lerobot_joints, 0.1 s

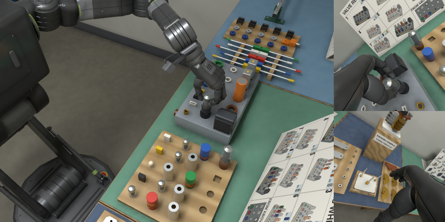R joints 115 75 -90 116 -104 85 -128, 443 -352 248, 0 0 -100, 98 -19 0, 96, tips 15 -12 123, 21 106 124, 4 106 125, -13 107 122, -28 104 102. L joints 73 60 -63 102 56 -76 44, 539 325 120, -1 3 -100, -100 -8 0, 20, tips 15 -28 124, 24 -61 125, 6 -64 125, -10 -43 56, -22 -42 51. Torso joints 302. Base. Camera 773 -259 807, -35 54 -77, 84 54 -1
{"right_j1.pos": 115.4, "right_j2.pos": 74.6, "right_j3.pos": -90.2, "right_j4.pos": 116.3, "right_j5.pos": -103.8, "right_j6.pos": 84.6, "right_j7.pos": -127.7, "right_grip.pos": 100, "right_thumb_x.pos": 15.0, "right_thumb_y.pos": -12.0, "right_thumb_z.pos": 123.1, "right_index_x.pos": 21.1, "right_index_y.pos": 105.6, "right_index_z.pos": 124.2, "right_middle_x.pos": 3.9, "right_middle_y.pos": 106.2, "right_middle_z.pos": 125.3, "right_ring_x.pos": -12.6, "right_ring_y.pos": 106.7, "right_ring_z.pos": 121.6, "right_little_x.pos": -28.2, "right_little_y.pos": 104.4, "right_little_z.pos": 102.2, "left_j1.pos": 73.0, "left_j2.pos": 60.0, "left_j3.pos": -63.4, "left_j4.pos": 102.3, "left_j5.pos": 56.2, "left_j6.pos": -76.1, "left_j7.pos": 44.0, "left_grip.pos": 20, "left_thumb_x.pos": 15.3, "left_thumb_y.pos": -27.6, "left_thumb_z.pos": 124.1, "left_index_x.pos": 23.5, "left_index_y.pos": -60.8, "left_index_z.pos": 124.9, "left_middle_x.pos": 5.9, "left_middle_y.pos": -63.5, "left_middle_z.pos": 125.1, "left_ring_x.pos": -9.9, "left_ring_y.pos": -43.5, "left_ring_z.pos": 55.6, "left_little_x.pos": -21.8, "left_little_y.pos": -41.7, "left_little_z.pos": 50.8, "t1.pos": 302.0, "forward.pos": 0.0, "left.pos": 0.0, "turn_left.pos": 0.0}

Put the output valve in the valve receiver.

{"right_j1.pos": 115.4, "right_j2.pos": 74.6, "right_j3.pos": -90.2, "right_j4.pos": 116.3, "right_j5.pos": -103.8, "right_j6.pos": 84.6, "right_j7.pos": -127.7, "right_grip.pos": 100, "right_thumb_x.pos": 14.9, "right_thumb_y.pos": -11.9, "right_thumb_z.pos": 123.1, "right_index_x.pos": 21.1, "right_index_y.pos": 105.6, "right_index_z.pos": 124.3, "right_middle_x.pos": 3.9, "right_middle_y.pos": 106.2, "right_middle_z.pos": 125.3, "right_ring_x.pos": -12.6, "right_ring_y.pos": 106.7, "right_ring_z.pos": 121.6, "right_little_x.pos": -28.2, "right_little_y.pos": 104.3, "right_little_z.pos": 102.2, "left_j1.pos": 72.6, "left_j2.pos": 60.1, "left_j3.pos": -63.4, "left_j4.pos": 102.2, "left_j5.pos": 56.0, "left_j6.pos": -75.6, "left_j7.pos": 44.0, "left_grip.pos": 5, "left_thumb_x.pos": 16.2, "left_thumb_y.pos": -45.8, "left_thumb_z.pos": 119.0, "left_index_x.pos": 22.3, "left_index_y.pos": -54.3, "left_index_z.pos": 122.9, "left_middle_x.pos": 5.5, "left_middle_y.pos": -50.9, "left_middle_z.pos": 119.5, "left_ring_x.pos": -10.0, "left_ring_y.pos": -43.7, "left_ring_z.pos": 55.4, "left_little_x.pos": -21.4, "left_little_y.pos": -41.4, "left_little_z.pos": 51.4, "t1.pos": 302.0, "forward.pos": 0.0, "left.pos": 0.0, "turn_left.pos": 0.0}
